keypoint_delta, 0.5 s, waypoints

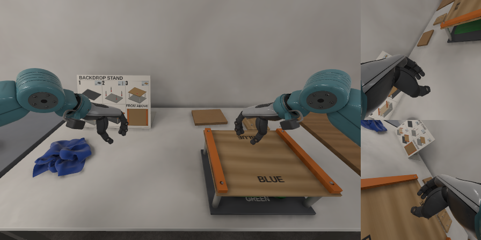R 219 306 337, 0 100 0, -50 -1 87, 36, tips 15 21 124, 21 72 125, 4 72 125. L -212 307 339, 0 100 0, -50 0 -86, 31, tips 15 -24 124, 21 -70 125, 4 -70 125. Base. Head 0 36. Camera 508, 0 58 81, 100 0 0

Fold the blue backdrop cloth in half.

R500500500498500503503500495t500500500i500500500m500500500 L500500499498499497502499505t500499500i500500500m500500501 B492659500
